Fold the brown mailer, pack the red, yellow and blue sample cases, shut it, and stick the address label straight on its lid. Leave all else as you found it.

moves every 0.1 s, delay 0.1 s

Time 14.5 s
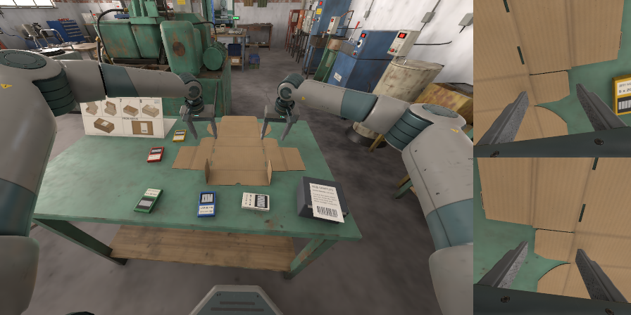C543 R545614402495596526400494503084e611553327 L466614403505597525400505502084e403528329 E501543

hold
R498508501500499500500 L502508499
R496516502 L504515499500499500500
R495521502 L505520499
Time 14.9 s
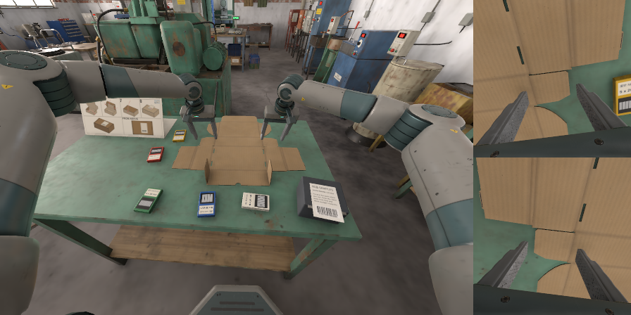C543 R544616402495596526400494502084e611553327 L466615404505597525400505502084e403529329 E501543

R495519502500499499500 L504518500
R493512500 L507512499
R489504500 L511504499e511504505
R488500500 L512499499e511500504
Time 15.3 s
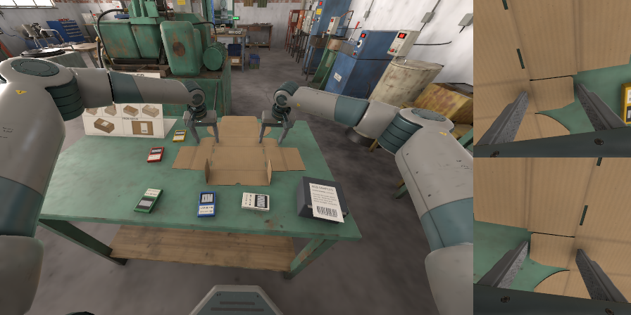C543 R543621403497596526400496501085e609556328 L468620404504597526400504501085e405532330 E501543

R489496500 L510495499e508497502
R492491500 L508490499
R492486499 L508486499
R491480498 L509480498
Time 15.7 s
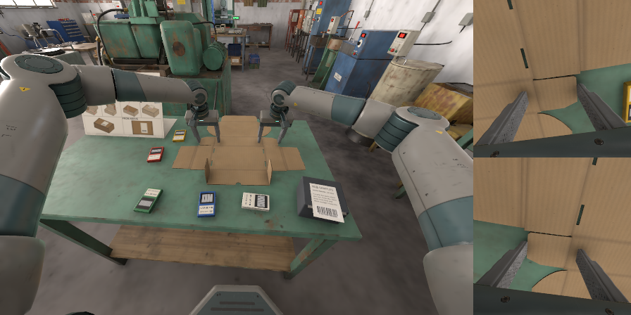C543 R542620403498597526400497502086e607555328 L469619404503597525400503501086e407530330 E501543

R491479497 L509480498
R497489498 L502489498
R505501498 L495502498
R507515498 L492515499
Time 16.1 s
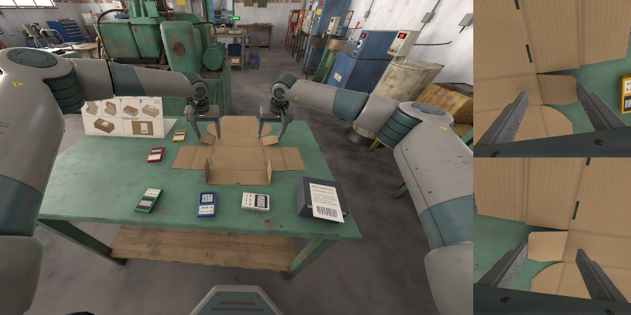C543 R541615403497596526400497501085e607553329 L469614404503597525400503501085e407528330 E501543

R506521499 L494521499
R498517499 L502517499
R492508499 L508508498
R489493499500500501500 L511493499
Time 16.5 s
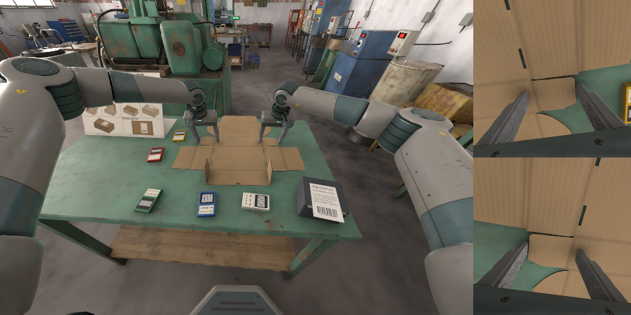C543 R542621403496596526400496501085e608556328 L469620404505597525400504501085e406532330 E501543

R489485499500500502500 L510484499500500499500e508493501
R486476499500500505500 L513475499501500495500e502490498
R483471498500499508500 L517471498501501492500
R477471498500499512500 L522471498500501487500
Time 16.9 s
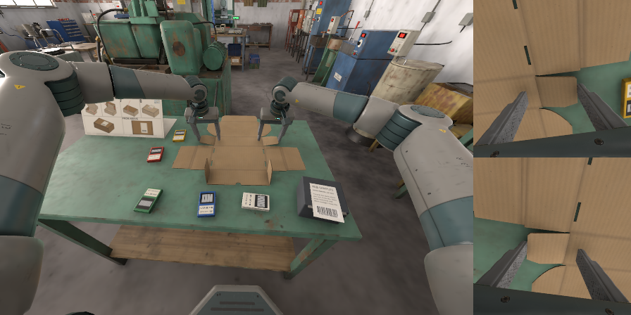C543 R541615403495596526400494502086e607553329 L470614404505596526400506501086e406528330 E501543

R472473499500499516500 L527473498500501484500
R465477499500499519500 L533478498499501481500
R464481500501499520500 L534482499499500480500
R465487500501500520500 L535487499499500480500
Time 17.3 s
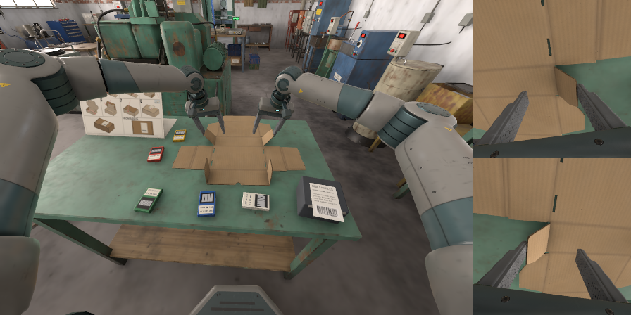C543 R531607403479594526403478501084e608553328 L479606404522594525403522501084e403529329 E501543

R466493499501500520484 L534493498500500480484e491519501
R469506499500500519500 L532507497500500481500
R472518499500500518472 L528519498500500483469
R477527499500500514500 L522527498500500487500
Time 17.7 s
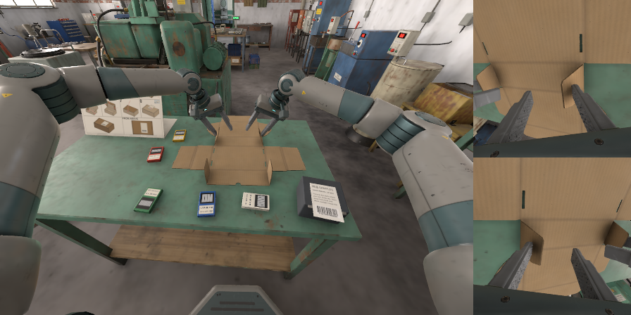C543 R521608403460588526409458501041e610560328 L490607403541588525409542501041e400536329 E501543

R482528499501500510500 L517528499500500490500
R489521499 L511521499
hold
R498503499
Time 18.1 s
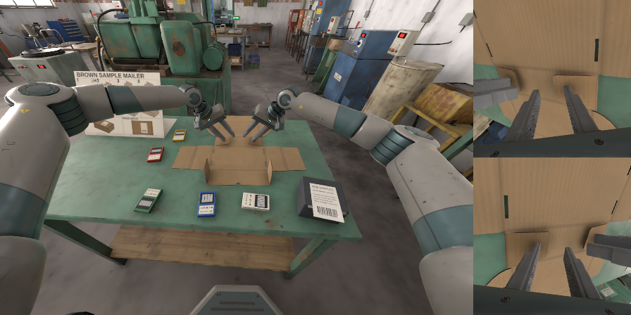C543 R517615403452584527413450501042e610567327 L494615403548584525413549501042e399543330 E501543

hold
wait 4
R500499499499500500500 L501498499500500500500
R505486499499500496500 L495485499500500504500
R513470499499500490500e494470506 L488470499500500510500e508472499
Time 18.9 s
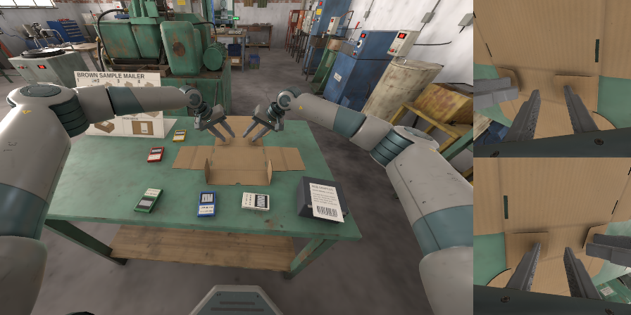C543 R517615404453584527413451501042e610567327 L494615404548584525413549501042e400543330 E501543

R525458498500500485500e494457506 L476458499501501515500e509461497
R533456495499501482496 L469456496501502518496e509460496
R533466486495506484500 L472466491500509515500e506471496
R528477477491513487504 L483478486499516510503
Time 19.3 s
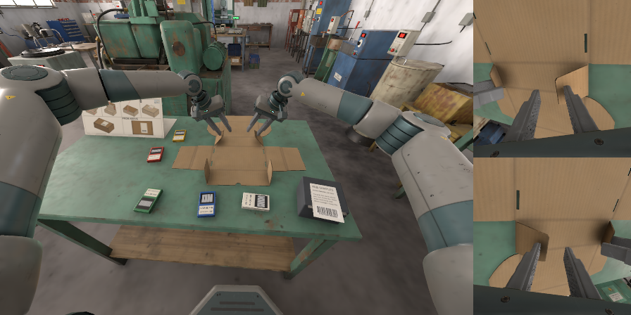C543 R523605403464589526407462501037e609556328 L488605403537590525407537502038e401533329 E501543

R522486470488518491500 L495489482498522506500
R517490466486520494508 L503495480498524503504
R514493465486521495500 L509498480499525501500
R512494465487522496507 L512500481500525500506
